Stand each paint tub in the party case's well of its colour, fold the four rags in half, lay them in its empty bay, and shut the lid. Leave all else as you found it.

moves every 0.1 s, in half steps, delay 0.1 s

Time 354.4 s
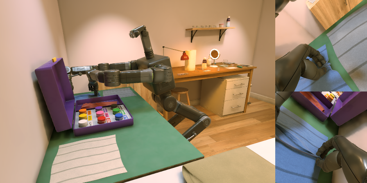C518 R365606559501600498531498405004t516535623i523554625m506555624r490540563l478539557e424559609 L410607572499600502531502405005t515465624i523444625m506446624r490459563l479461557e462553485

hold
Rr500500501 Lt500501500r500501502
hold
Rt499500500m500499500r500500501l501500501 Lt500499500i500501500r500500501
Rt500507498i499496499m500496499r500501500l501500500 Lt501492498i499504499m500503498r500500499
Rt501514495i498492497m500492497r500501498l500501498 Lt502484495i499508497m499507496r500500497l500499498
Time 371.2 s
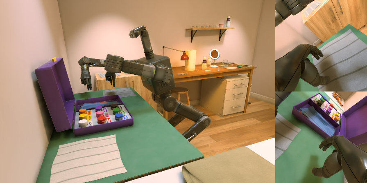C518 R399589568500600498530498405062t515508624i524585625m507585625r490540566l479539560e433555652 L445589583501600501530500405061t515491624i523415625m506415625r490460566l479461559e466532483

R501500514 L501500514
hold
hold
hold
hold
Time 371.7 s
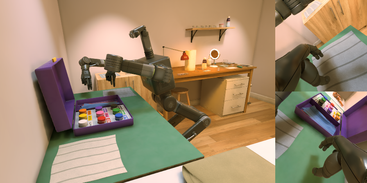C518 R399590570500600498530498405062t515508624i524585625m507585625r490540566l479539560e434556653 L445589585501600501530501405061t515491624i523415625m506415625r490460566l479461559e466532484

hold
R501498496 L504498495
hold
R503496497
L501496498
hold
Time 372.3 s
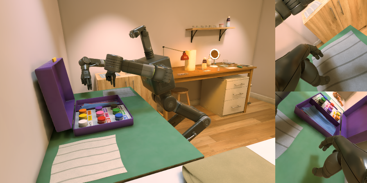C518 R399590570500600498530498405062t515508624i524585625m507585625r490540566l479539560e434556653 L445589584501600501530501405061t515491624i523415625m506415625r490460566l479461559e466532484

hold
B496500500
B485500500
R506496499 L506498499 B469500501
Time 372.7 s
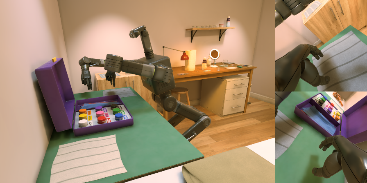C518 R400590570501600498530498405062t515508624i524585625m507585625r490540566l479539560e436556654 L446590584501600501530501405061t515491624i523415625m506415625r490460566l479461559e468532485

B455500502
L512494502500500503500 B447500502
B447500501
B453500501
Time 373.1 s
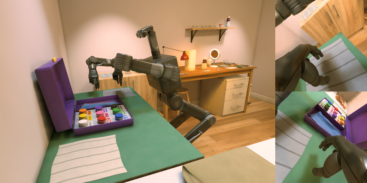C518 R420589576500600498531498405062t515508624i524585625m507585625r490540566l479539560e456555660 L466589590500600501530501405061t515491624i523415625m506415625r490460566l479461559e489531491

B464500501
B480500501
hold
L497500497
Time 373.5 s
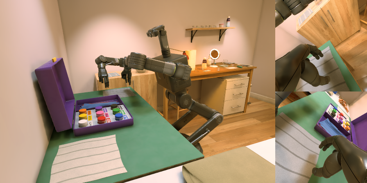C518 R432589579500600498531498405062t515508624i524585625m507585625r490540566l479539560e465556662 L478589594500600501531501405061t515491624i523415625m506415625r490460566l479461559e498532493

hold
hold
hold
hold
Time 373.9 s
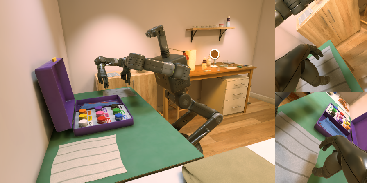C518 R430590579500600498531498405062t515508624i524585625m507585625r490540566l479539560e465556663 L476589594501600502531501405061t515491624i523415625m506415625r490460566l479461559e498532493

hold
hold
hold
hold
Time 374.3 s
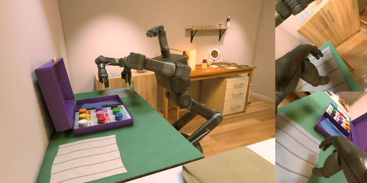C518 R431590579500600498531498405062t515508624i524585625m507585625r490540566l479539560e465556662 L477589594500600502531501405061t515491624i523415625m506415625r490460566l479461559e498532493

R503506500 L503508500
R502518501 L500520500
R500534503 L499534502
R499542502 L497542500
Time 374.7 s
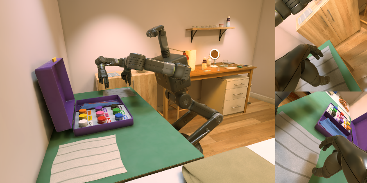C518 R431592579500600498531498405062t515508624i524585625m507585625r490540566l479539560e465557663 L476592594500600502531501405061t515491624i523415625m506415625r490460566l479461559e497534494

R499542502 L497542500499500502500
R502536501 L498536499
R502524501 L500526500
R503516500 L503518500e497506503
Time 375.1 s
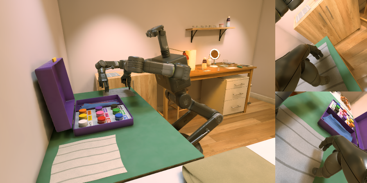C518 R430601580501600498531498405062t515508624i524585625m507585625r490540566l479539560e466561664 L475601594500600501531501405061t515491624i523415625m506415625r490460566l479461559e496538495

R501512498 L503512500
R503512500 L501510498
R503512500 L501512498
R503510500 L503512500
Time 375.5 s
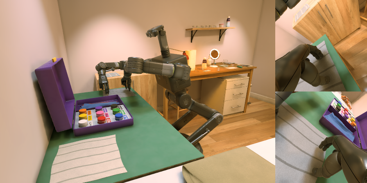C518 R430604580500600498531498405062t515508624i524585625m507585625r490540566l479539560e466562664 L475604594500600501531501405061t515491624i523415625m506415625r490460566l479461559e496539495

R503510497 L503512500
R503510497 L503510500
hold
hold
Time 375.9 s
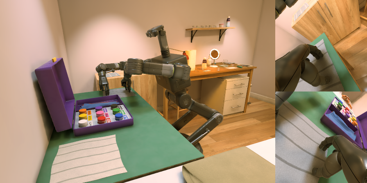C518 R430606580500600498531498405062t515508624i524585625m507585625r490540566l479539560e466563664 L475606594500600501531501405061t515492624i523415625m506415625r490460566l479461559e495540496

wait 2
Rt500505500i500497500m500497500 Lt500495500i500503500m500503500
Rt500510500i500491500m500492500 Lt500490500i500509500m500508500
Rt500514500i500487500m500488500 L503500497502500501500t500486500i500512500m500512500
Rt500508500i500488500m500488500 Li500512500m500512500
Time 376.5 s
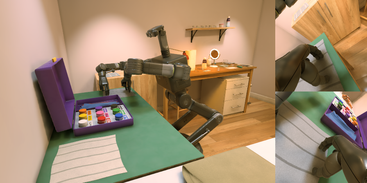C518 R430606580500600498531499405051t515511625i524578625m507578625r490540566l479539560e466563664 L475606594500600501531501405051t515487625i523422625m506421625r490460566l479461559e495540495

Rt500499500i500488500m500488500 Lt500501500i500512500m500512500
Rt500501500i500498500m500498500 Lt501500500m500509500
Rt501512499i499497500m500497499r500500499l500500499 Lt501485498i500505499m500505498r500500499l500500499
Rt500502500i500498500m500498500r499500500l500501500 Lt502469493i499510497m500510496r500500497l500500497
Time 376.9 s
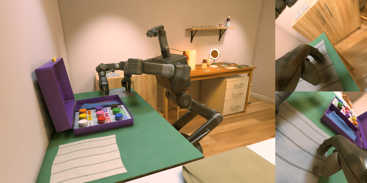C518 R430606580500600498531499405041t515513625i524569625m507570625r490540566l479539559e466563663 L475606594500600501531501405037t515486625i523434625m506433625r490460566l479461559e495540495

Rt500502500i500495500m500495500l500501500 Lt504458487i498515495m500514494
Ri500495500l500500501 L502500501t504466488i498515496m500514495r500500497
Rt500509499i500497499m500498499l500499500 Lt502482492i499512496m500511496r500500497l501499498
Rt502524495i499492497m499492496r500500497l500500498 Lt501492498i499509498m500506499l501499498
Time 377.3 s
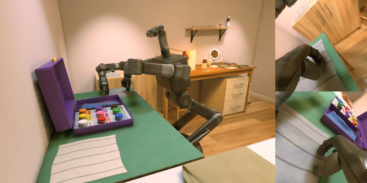C518 R430606580500600498531498405035t515514625i524564625m507565625r490540566l479539560e466563663 L475607594500600501531501405000t517451616i522444622m506446620r490460563l479461556e495540495

Rt500507500i500499500m500498500r501500500l501500500 Lt498519508i501493503m500490506r500500502l500500502
Rt501509499i500496500m500496500r501500499l501500500 Lt498518508r500501503l500500503
Rt499494502i501505502m500504503r500500501 Lt498517506i501492502
Rt499500501i500502501m500502501r500500501 Li501493502r500500502l500500502
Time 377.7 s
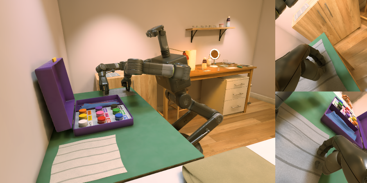C518 R430607580500600498531498405018t516528623i524560625m506561624r490540565l479539559e466563663 L475607594499600502531502405012t515466624i523439625m506438625r490460564l479460558e495540495

Rt499501501 Lt499505501i501495501
R501498498i500499500m500499500 L501498498
R501496498t501512497i499493498m500492498r500501498l500500499 L501496498t500504501i501495501r500500501l500501501
R501490498t502520494i499488497m500488496r500500497l500500497 L501490498
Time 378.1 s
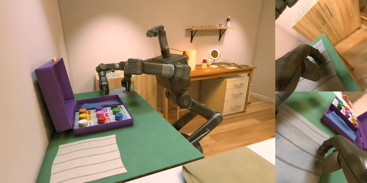C518 R430606580500600498531498405016t515530624i523561625m506561625r490540566l479539559e466563663 L475606594500600501531501405018t515470624i524436626m506437625r490460565l479460559e495540495

R501486498t500500501i500502501m500502501r499500500l500500501 L503486500
Rt499492503i501507502m500507502r500500502 Lt500499500i500502500
R504494498r500500502l500500502
hold
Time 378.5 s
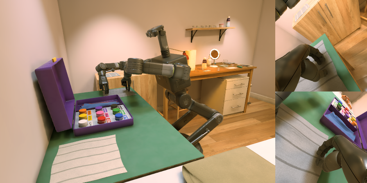C518 R430605580500600498531498405016t515532624i524563626m506563625r490540566l479539560e466563663 L475605594499600501531501405020t515471625i524435626m506437625r490460566l478461560e495539495

Li499502500
hold
Rt500498500i500502500m500502500 Lt500502500i500498500m500497500
Rt500493500i500507500m500507500 Lt500508500i500492500m500492500
Rt500487500i500512500m500513500 Lt500513500i500487500m500486500
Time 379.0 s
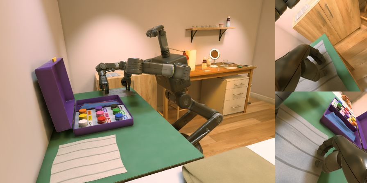C518 R430605580500600498531498405022t515528625i524566626m506566625r490540566l479539560e466563663 L475605594499600501531501405023t515472625i524434626m506434625r490460566l478461560e495539495

Rt500483500i500516500m500516500 Lt500517500i500483500m500483500
Rt500483500i500516500m500516500 Lt500516500i500484500m500484500
Rm500511500 Li500489499
Li500495499
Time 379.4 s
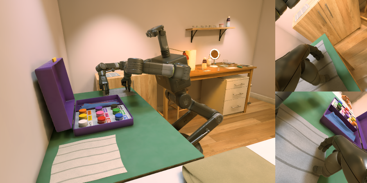C518 R430605580500600498531498405060t515510625i524584626m506584625r490540566l479539560e466563663 L475605594499600501531501405060t515491625i524415626m506415626r490460566l478461560e495539495

hold
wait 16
R503498500t500497500i500504500m500503500 L502498501t500503500i500497500m500497500
R502500501 L500500503
L501502506
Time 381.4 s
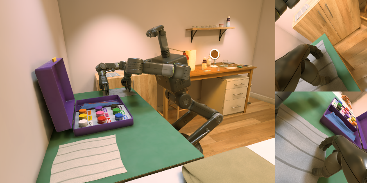C518 R430605580500600498531498405066t515506625i524587626m506588625r490540566l479539560e466563664 L475605595499600501531501405066t515494625i524412625m506412625r490460566l478461560e495539495

R500500500 L501502506
hold
hold
hold
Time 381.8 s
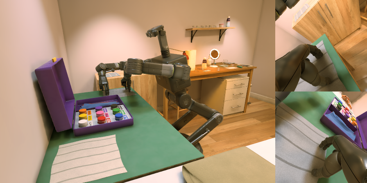C518 R430605580500600498531498405070t515505625i524589626m506589625r490540566l479539560e466563664 L475606596500600501531501405069t515495625i524411625m506411625r490460566l478461560e495540496

R504502498t500504500i500497500m500494500 L501502498t500497500i500506500m500506500
R503508500t500510500i500491500m500489500 L501506498t500491500i500512500m500511500
Rt500511500i500490500m500488500 L501506498t500490500i500512500m500512500
Rt500510500i500490500m500488500 Lt500491500i500512500m500512500
Rt500510500i500489500m500488500 Lt500490500i500512500m500512500
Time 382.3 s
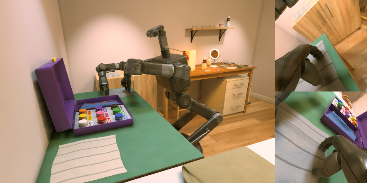C518 R430606580500600498531498405055t515509625i524581626m506578626r490540566l479539560e466563664 L475606595499600501531501405054t515492625i524422625m506422626r490460566l478461560e495540496

R503502497t500498500i500487500m500488500 Lt500502500i500512500m500512500
Ri500487500m500494500 Lt500494500i500502500m500503499
Ri500492499m500495499 Lt501478497i499508498m500508497r500499498l501499498
Rt500507500i499496499m500496499 Lt503463491i498513495m500513493r500500497
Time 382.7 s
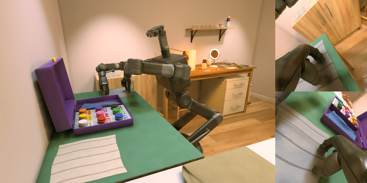C518 R430606580500600498531498405043t515509625i524566626m506566626r490540566l479539560e466563663 L475606596500600501531501405043t515491625i524433625m506433625r490460566l478461560e495540497

Rt501523497i498491497m500490496r500500498l500500498 Lt503459489i498517495m499516494l501500497
Rt502537493i498486495m499485494r500500497l501500497 Lt503471489i498516495m499515495r500500497l500500497
Rt503541489i498483494m499484493 Lt501486495i499511498m499511498r500500497
Rt500506499i501499500m500499501r500500501l500500501 Lt498515508i502491504m501489507r500500503l500500503
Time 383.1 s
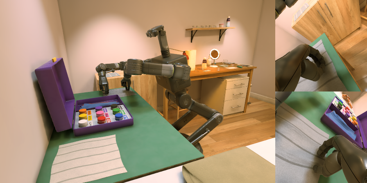C518 R430607580500600498531498405006t516532622i522554622m506554621r490540564l479539558e466564664 L475607596500600501531501405000t517454617i522446622m505449619r490460562l479460556e495541496

Rt499491503i502509504m501508505r500500503 Lt498515507m501486506r500500502l500500502
Rt500502501i501504502m500503503r500500501l500500501
Rt501514496i499496499m500496498r500500497l501500498 Li500494501r500500502l500500501
Rt499498502i500506501m500506501r500500501l500500501 L503498500t500504501i500496501m500499500
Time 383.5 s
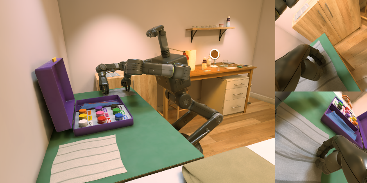C518 R430607580500600498531498405008t516534622i523558624m506556624r490540565l479539559e466564664 L475606596499600501531502405014t515467624i524439625m506437625r490460564l479460558e495541496

Lt500504501i500496501
Rt498489504i501509502m500510503r500500502l500500502 Lt500504501i500496501
Ri501506501m500504501
Rt499492502i500503501 Lt500504500i500497500m500499500
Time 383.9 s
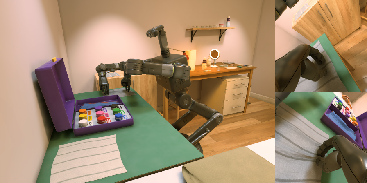C518 R430606580500600498531498405015t515534624i524564625m506563625r490540566l479539560e466564664 L475606596499600501531502405017t515469624i523436626m506437625r491460566l479461559e495540496

R501496498t500486501i500505500m500506500 L501490498t500511500i500491500m500494500
R501492498t500478500i500510500m500512500 L501476498t500518500i500485499m500488500
R503492497t500475499i500511499m500513500 L501474498t500519499i500483499m500484500
R504492495t500487499i500508500 Lt500515500i500485500m500483500
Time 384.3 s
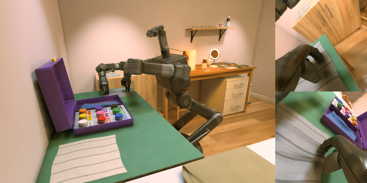C518 R430606580500600498531498405038t515518625i524572625m506571625r490540566l479539559e466563663 L475604596500600501531502405040t515482624i523425625m506428625r491460566l479461559e495539496

R505496494t500500499 Li500492500m500488500
R505496491t500507500
R505498491 Lt500501500
R504498493
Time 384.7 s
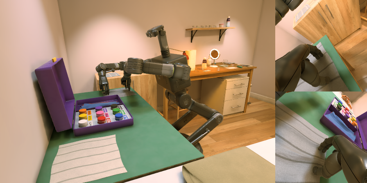C518 R431605578500600498531498405048t515514624i524577625m506577625r490540566l479539559e465563663 L475603595499600501531501405064t515493624i523414625m506414625r491460566l479461559e495539496

R505498494
R505498494
R504498493
R504498493
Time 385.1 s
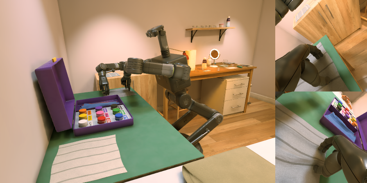C518 R431605577500600498531498405046t515516624i524577625m506577625r490540566l479539559e465563662 L475603595499600501531501405064t515493624i523414625m506414625r491460566l479461559e495539496

hold
hold
hold
hold
R501502498
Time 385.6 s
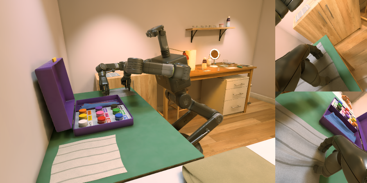C518 R431606577500600498531498405046t515516624i524577625m506577625r490540566l479539559e465563662 L475603595499600501531501405064t515493624i523414625m506414625r491460566l479461559e495539496

R501504498
R504504498
hold
R503500500
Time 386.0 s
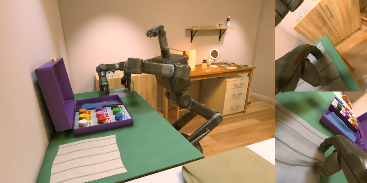C518 R431606577500600498531498405046t515516624i524577625m506577625r490540566l479539559e465564662 L475603595499600501531501405064t515493624i523414625m506414625r491460566l479461559e495539496

hold
Rt501501501
hold
R503500497t500505500i500494500m500495500
Rt500510500i500489500m500489500
R504500495t500512500i500488500m500488500
R504500493t500501500i500488500m500488500
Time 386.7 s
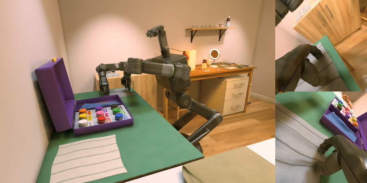C518 R431606577500600498531499405034t515519625i524568626m506568625r490540566l479539559e465564662 L475603596499600501531501405064t515493624i523414625m506414625r491460566l479461559e495539496

R505502491t501509498i499496499m500497499
R505502491t502525493i499490496m500491496r500501498l500500498
R506500492t504540487i498486494m499487493r500500497l501500497
R506500492t500501500i500501501m500501501r500500501l500500501
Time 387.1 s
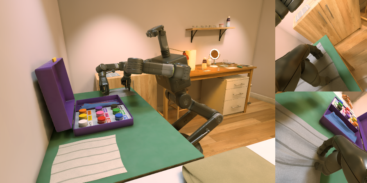C518 R432607575500600498531498405002t516540620i523556622m506557622r490541564l479539558e464564661 L475603595500600501531501405064t515493624i523414625m506414625r491460566l479461559e495539496

Rt500501501i500498501m500498501r499500500l500501500
R504496495t501508497i499491498m500494499r500501498l500501498
R502496494t503523490i498486495m499486494r500500497l501500497
R504498493t502518492i498489496m499489496r500500497l501501498
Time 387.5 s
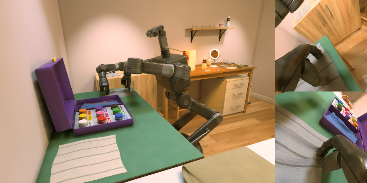C518 R432607574500600498531498405000t516545619i523552623m506551621r490541563l479540556e464564660 L475603595499600501531501405064t515493624i523414625m506414625r491460566l479461559e495539496

Rt499489505i501508502m501509504r500499503l500499503
Ri501508502m501511505r500500502
Ri501507502
Rr500500502
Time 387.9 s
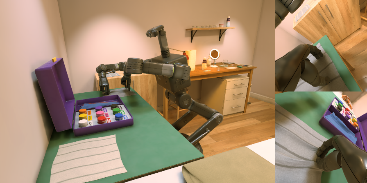C518 R432607574500600498531498405007t515537623i523559625m506559625r490540564l479539559e464564660 L475603595499600501531501405064t515493624i523414625m506414625r491460566l479461559e495539496

R501498498t500495502
hold
R503498500t499495501
R503498500t499492501i500503500m500504501
R502492501t499486500i500508500m500509500
R500482500t500481500i500511500m500512500
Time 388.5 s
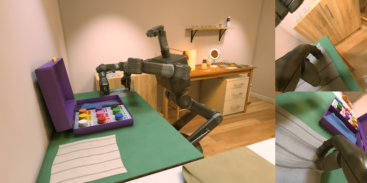C518 R432606574500600498531498405014t515533624i524561625m506561625r490540566l479539559e464564660 L475603595499600501531501405064t515493624i523414625m506414625r491460566l479461559e495539496

R500476500t500486499i500509500m500510500
R503476500498500499500t500497500m500505500
R500482503t500503500m500501500
R499490507
